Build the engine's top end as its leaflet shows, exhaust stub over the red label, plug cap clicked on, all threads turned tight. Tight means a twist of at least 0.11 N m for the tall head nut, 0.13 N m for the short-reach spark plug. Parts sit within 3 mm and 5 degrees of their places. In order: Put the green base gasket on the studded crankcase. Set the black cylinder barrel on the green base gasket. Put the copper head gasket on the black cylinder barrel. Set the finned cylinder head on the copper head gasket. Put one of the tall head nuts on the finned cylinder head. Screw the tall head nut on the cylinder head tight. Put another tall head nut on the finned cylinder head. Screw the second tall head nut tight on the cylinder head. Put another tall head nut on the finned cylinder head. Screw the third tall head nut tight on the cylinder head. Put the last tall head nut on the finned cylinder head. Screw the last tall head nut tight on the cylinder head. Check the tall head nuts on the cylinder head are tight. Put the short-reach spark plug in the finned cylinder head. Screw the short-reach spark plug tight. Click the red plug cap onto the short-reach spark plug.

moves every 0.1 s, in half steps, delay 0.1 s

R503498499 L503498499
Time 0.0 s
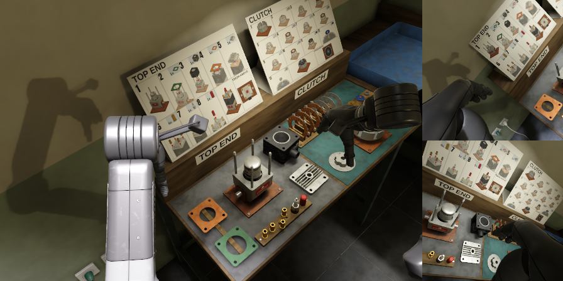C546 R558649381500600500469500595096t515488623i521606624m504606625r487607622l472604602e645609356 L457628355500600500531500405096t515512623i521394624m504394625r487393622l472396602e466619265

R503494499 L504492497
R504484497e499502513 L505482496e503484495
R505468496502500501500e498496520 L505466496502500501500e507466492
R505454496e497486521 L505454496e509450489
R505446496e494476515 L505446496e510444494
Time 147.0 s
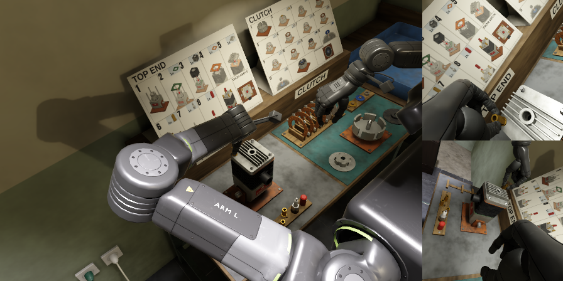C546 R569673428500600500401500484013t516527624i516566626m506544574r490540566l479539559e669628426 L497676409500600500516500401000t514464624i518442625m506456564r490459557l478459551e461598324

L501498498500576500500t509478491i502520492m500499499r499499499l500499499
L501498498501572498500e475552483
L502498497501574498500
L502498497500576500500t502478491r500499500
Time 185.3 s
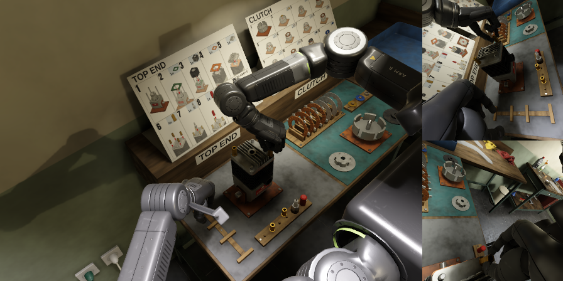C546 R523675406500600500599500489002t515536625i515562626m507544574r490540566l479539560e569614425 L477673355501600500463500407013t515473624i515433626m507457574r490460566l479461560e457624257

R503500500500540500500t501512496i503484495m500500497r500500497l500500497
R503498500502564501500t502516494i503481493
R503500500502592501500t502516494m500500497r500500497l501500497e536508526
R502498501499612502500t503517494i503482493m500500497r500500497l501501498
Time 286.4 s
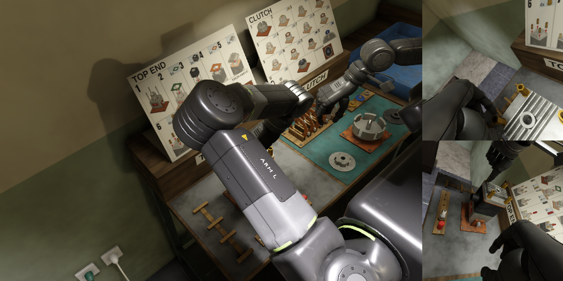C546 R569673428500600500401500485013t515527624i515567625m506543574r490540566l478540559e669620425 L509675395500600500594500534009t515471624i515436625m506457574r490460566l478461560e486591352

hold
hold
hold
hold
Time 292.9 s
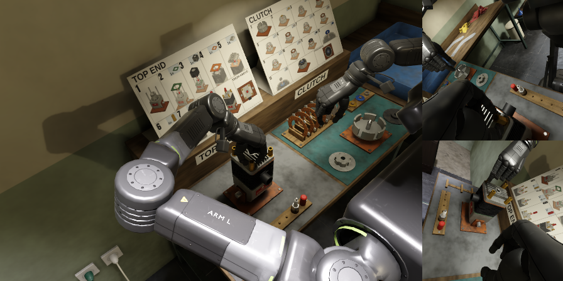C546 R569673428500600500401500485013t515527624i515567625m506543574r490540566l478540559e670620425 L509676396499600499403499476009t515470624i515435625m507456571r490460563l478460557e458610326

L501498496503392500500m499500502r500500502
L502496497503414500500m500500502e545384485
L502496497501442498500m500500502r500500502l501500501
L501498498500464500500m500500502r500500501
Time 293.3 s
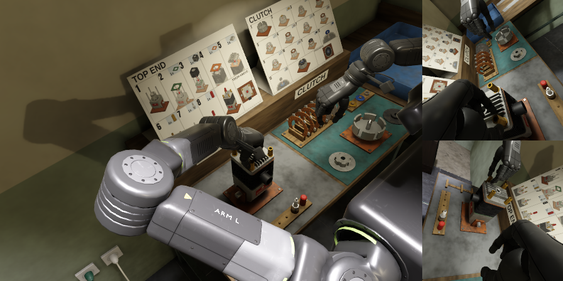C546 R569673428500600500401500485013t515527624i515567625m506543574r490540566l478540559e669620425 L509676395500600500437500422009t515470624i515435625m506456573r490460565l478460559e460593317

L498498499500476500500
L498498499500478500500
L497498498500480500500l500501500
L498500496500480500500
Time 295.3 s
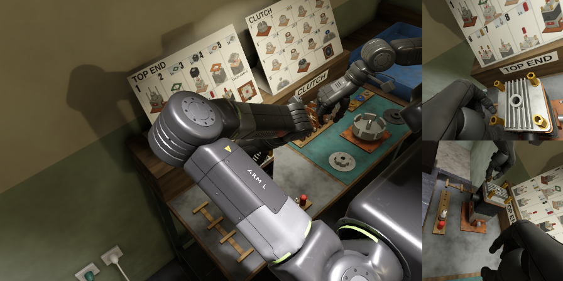C546 R570673428500600500401500485013t515527624i515567625m506543574r490540566l478540559e669620425 L509675395500600501595500468010t515470624i515435625m506457574r490460566l478461559e477589341

L501500496497388500500e552514553
L504498495499432502500
L501498496500472500500
hold
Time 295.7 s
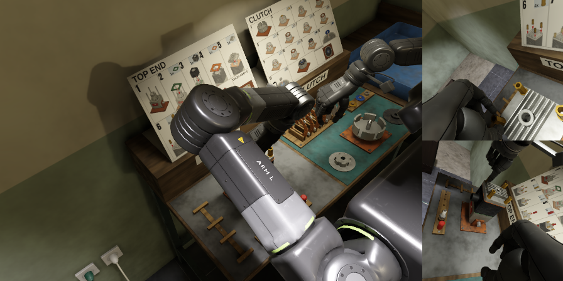C546 R569673428500600500401500485013t515527624i515567625m506543574r490540566l478540559e669620425 L509675395500600500596500529010t515470624i515435625m506457574r490460566l478461559e485594352

hold
hold
hold
L501498498500490500500
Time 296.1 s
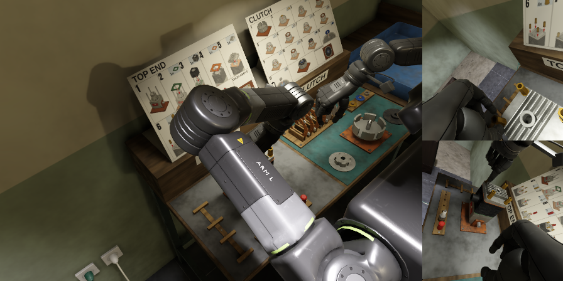C546 R569673428500600500401500485013t515527624i515567625m506543574r490540566l478540559e669620425 L508675395500600500595500530010t515470624i515435625m506457574r490460566l478461559e485594352

L502498497500480500500
L501498496500474500500
L498498496500476500500
L498498496500484500500
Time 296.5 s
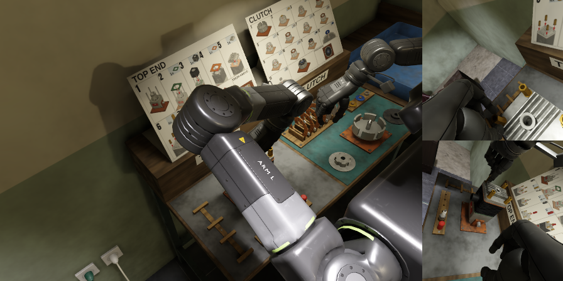C546 R569673428500600500401500485013t515527624i515567625m506543574r490540566l478540559e669620425 L509675395500600500591500541010t515470624i515435625m506457574r490460566l478461559e485594353

L500500497500492500500
hold
hold
hold
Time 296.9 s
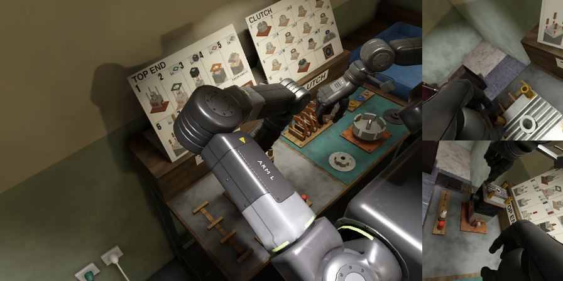C546 R569673428500600500401500485013t515527624i515567625m506543574r490540566l478540559e669620425 L509676395500600500589500546010t515470624i515435625m506457574r490460566l478461559e486595353

Lt500496500i500504500
L500496497500502500500
L500496497500504500500i500504500
L500498497500506500500t500497500i501505500
L498498496500510500500t500497500
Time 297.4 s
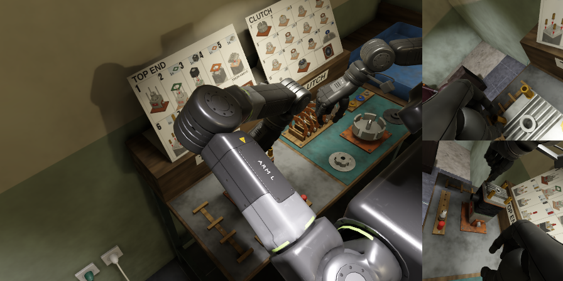C546 R569673428500600500401500485013t515527624i515567625m506543574r490540566l478540559e669620425 L509675395500600500590500545004t515467624i516439625m506457574r490460566l478461559e486595353

L500498497500518500500t500497500i499500500
L500498497500534500500i500504499
L500500497501552498500t500492497i501510496m500500498r500500498l501499499
L498500496501580498500t501486495i503517494m500500497r500500497l501500497e478478470
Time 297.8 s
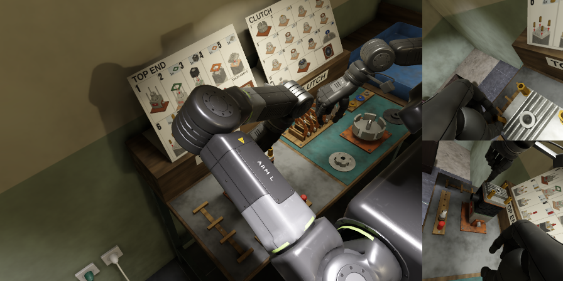C546 R569673428500600500401500485013t515527624i515567625m506543574r490540566l478540559e669620425 L509675395500600499595500530002t516465624i515440626m506456574r490460566l478461559e485594352

L498498496501606498500t501485494i503518493m500500497l501500497
L500498497502622501500m500500497r500500497l501500497
L500498497502624501500t501484494i503516494m500500497r500500497e441486426
L500498497500626500500m500500497l500500498
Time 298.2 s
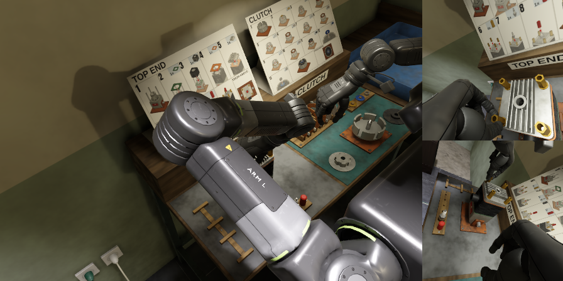C546 R569673428500600500401500485013t515527624i515567625m506543574r490540566l478540559e669620425 L509676395500600500593500463001t516465624i516442625m506456571r490460562l479461556e478591344

L500498497500626500500t501485495m500500497r500500497l500500498e428504403
L500498497500626500500
L498498496501622498500m500500497r500499497l500499498e442514402
L498498496501608498500
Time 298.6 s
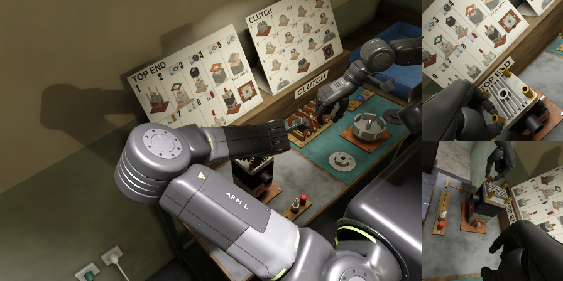C546 R569673428500600500401500485013t515527624i515567625m506543574r490540566l478540559e669620425 L508676395500600499537500407000t516464624i516442625m506456567r490460559l479461553e466591327

L501498496501590498500m500500497r500499498e485490448
L501498496500578500500m500500497r500499498l500499499
L500498497498568499500
L498498499500562500500e495504491
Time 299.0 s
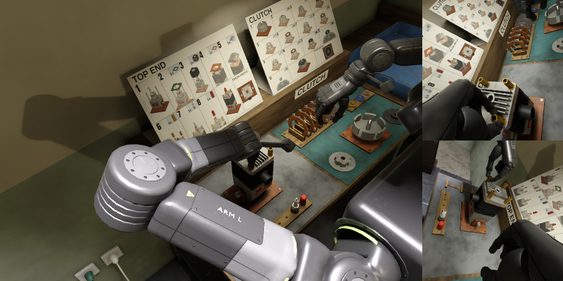C546 R569673428500600500401500485013t515527624i515567625m506543574r490540566l478540559e670620425 L509676395499600500479500402000t515464624i516441625m506456564r490459557l478459552e461590316

L498498499501556498500m500499499r499498499l500499499e473550489
L498498499501556498500e455586483
L497498498498558499500e455610490
L500498497500572500500e465622506
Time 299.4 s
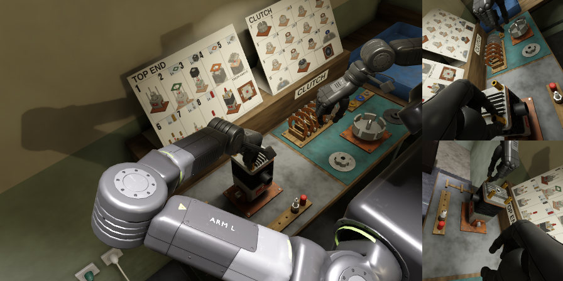C546 R569673428500600500401500485013t515527624i515567625m506543574r490540566l478540559e669620425 L508676395500600500445500417001t515464624i516442625m506455562r490457556l478458551e457597313

L500498497500586500500e475634519
L498498496500602500500
L497498498500612500500
L500498497500624500500
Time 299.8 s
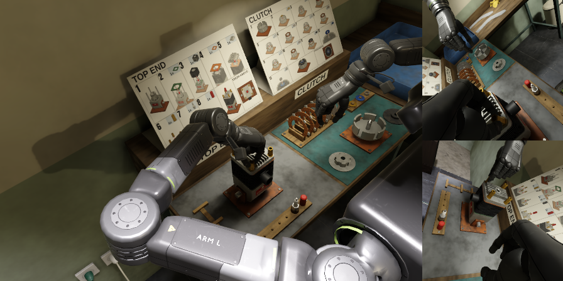C546 R569673428500600500401500485013t515527624i515567625m506543574r490540566l478540559e670620425 L508676395500600499408500460001t515464624i516441625m506455562r489457556l478458551e452620317

L500498497500626500500
L500498497502626501500e555508602
L500498497502626501500e562488599
L500498497500626500500
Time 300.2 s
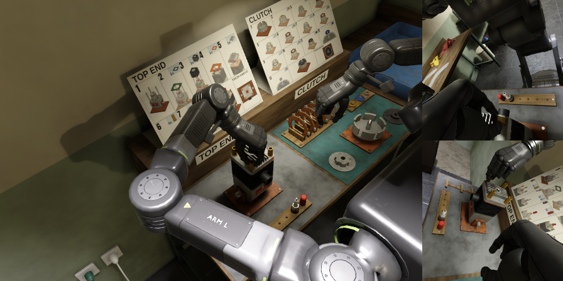C546 R569673428500600500401500485013t515527624i515567625m506543574r490540566l478540559e669620425 L508676395500600500408500538001t515464624i516441625m506455562r489457556l478458551e460626334

L500498497499626502500e569478584
L500498497500626503500e569448571
L500498497502626501500e565428556
L498498496502614501500e555432540
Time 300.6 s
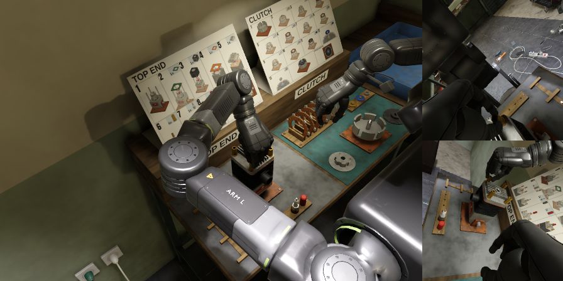C546 R569673428500600500401500485013t515527624i515567625m506543574r490540566l478540559e669620425 L509676395501600500465500594001t516464624i516441625m506455562r489457556l478458551e472622349

L498498496500592503500
L498498496500562503500
L497498498
hold
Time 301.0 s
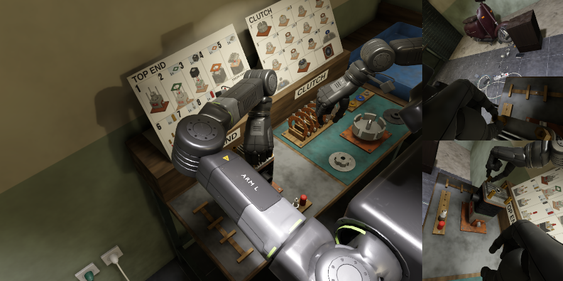C546 R569673428500600500401500485013t515527624i515567625m506543574r490540566l478540559e669620425 L509676395500600499519500598001t517464624i516442625m506455562r489457556l478458551e479613355

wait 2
Lt500492497i501509497
L498498499502494501500t500501500i500501500
L498498499502480501500i500499500
L500498497500460500500t500502500i500499500e495500496
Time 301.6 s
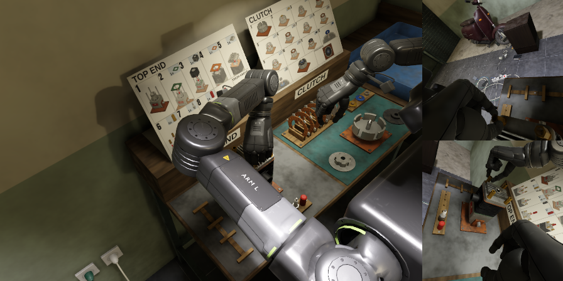C546 R569673428500600500401500485013t515527624i515567625m506543574r490540566l478540559e669620425 L509676395500600500519500598002t517465624i516441626m506455562r489457556l478458551e479613355

L498498496500426500500t500502500i500499500
L498498499500394500500t500503500i500498500e465510470
L498498499501376498500i500497500e450510456
L498498499501370498500
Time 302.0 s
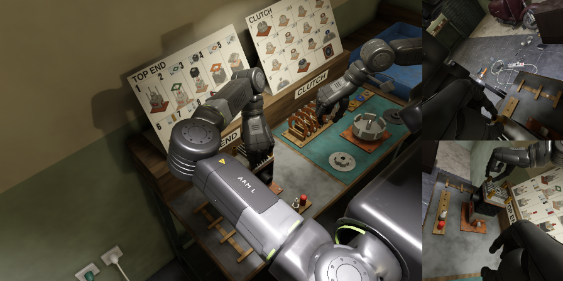C546 R569673428500600500401500485013t515527624i515567625m506543574r490540566l478540559e669620425 L509676395499600500476500597006t517468624i516439626m506455562r489457556l478458551e476614352

L498498496500368500500i500499499e436498427
L500498497500368500500
L500498497500368500500t500501500m500500502r500501502l500501501e438480401
L500498497503368500500t499501500i499499500m500501506r500502506l501502505
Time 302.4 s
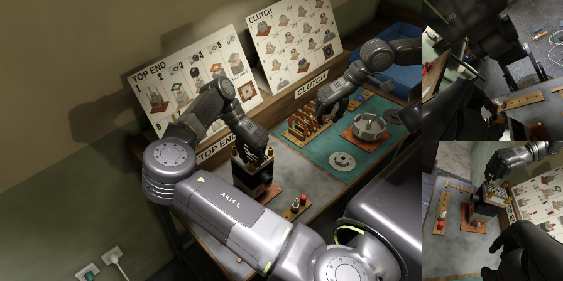C546 R569673428500600500401500485013t515527624i515567625m506543574r490540566l478540559e669620425 L508676395499600499412500547008t517469624i516436625m506455562r489457556l478458551e465614340

L500496497503370500500r500502504l501502504e459456400
L501496496503378500500t499501500m500503506r500501507l501501506
L501496496501416498500m500502505r500501505
Ll500500504
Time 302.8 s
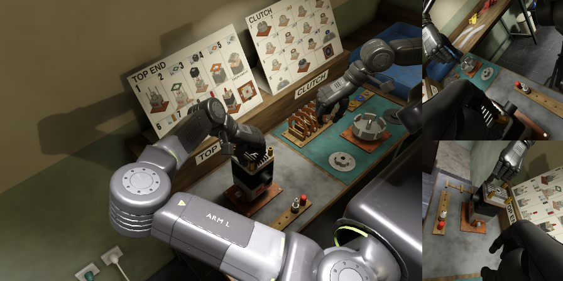C546 R569673428500600500401500485013t515527624i515567625m506543574r490540566l478540559e670620425 L508676396499600499406499465009t516470624i515435625m507457568r490459561l478460556e456607322

L501498498501492498500r500500502
Lm500499502
hold
Lt499496500i500504500m500498502
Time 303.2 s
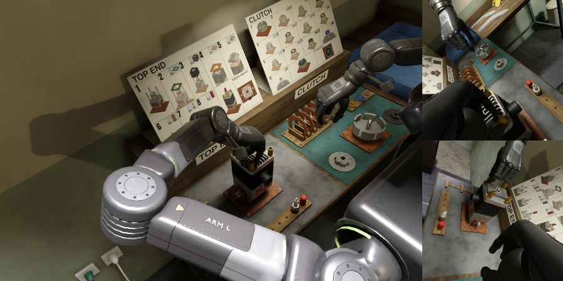C546 R569673428500600500401500485013t515527624i515567625m506543574r490540566l478540559e669620425 L508676396500600500414500449009t516470624i515435625m507458572r490459566l478460559e456605318

hold
Li501504500
Lt500497500i500504500
Lt500497500i500504500
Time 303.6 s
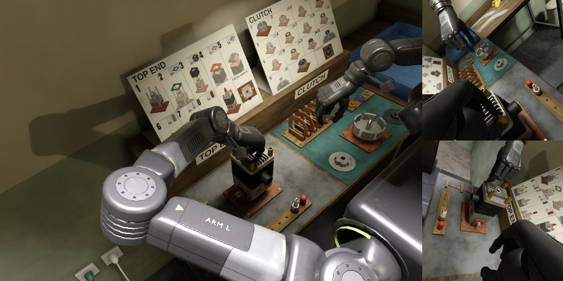C546 R569673428500600500401500485013t515527624i515567625m506543574r490540566l478540559e669620425 L508676395500600500414500450005t515467624i515439625m507456574r490459566l478460559e456605318

Lt500501500i500504500
Lt501494498i501506498
Lt502480493i503519492m500500498r500500498l501500498
Lt504467485i506530484m500500497r500500497
Lt505465482i507532481m500500497l501500497
